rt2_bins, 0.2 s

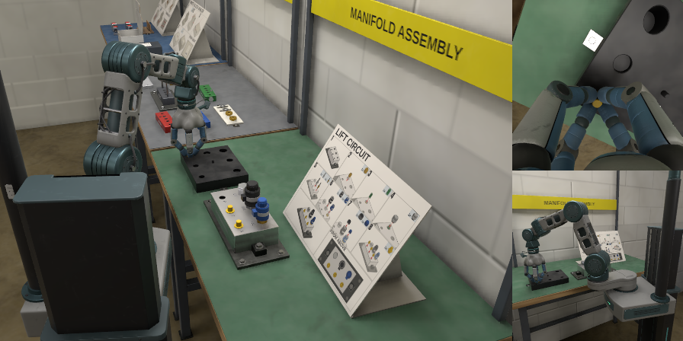R 546 -142 954, 0 0 -100, -100 -8 0, 9, tips 0 -14 157, 13 0 158, 0 14 158, -15 0 157. Base. Camera -922 -248 1701, 87 -7 -49, -7 -100 1

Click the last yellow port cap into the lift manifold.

0 128 128 136 128 128 128 255 128 129 127 127 128 127 128 127 127 130 128 127 128 128 128
